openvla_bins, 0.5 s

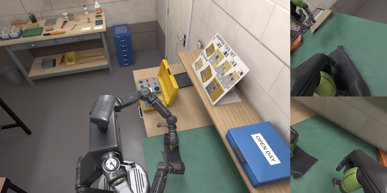R 211 478 1273, 2 52 85, 98 -18 9, 11, tips 15 28 124, 15 65 125, 6 43 74, -10 40 66, -21 39 60. L 204 388 1505, 7 68 73, -6 -73 68, 42, tips 15 -8 124, 15 -85 125, 7 -44 74, -10 -40 66, -22 -39 60. Base. Camera 1397, -6 -68 -73

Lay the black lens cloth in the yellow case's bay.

128 128 128 128 128 128 29 128 128 128 128 128 128 128 128 128 128 128 128 128 128 128 128 132 133 128 128 128 111 128 128 128 128 128 128 128 128 128 128 128 128 128 128 128 128 128 128
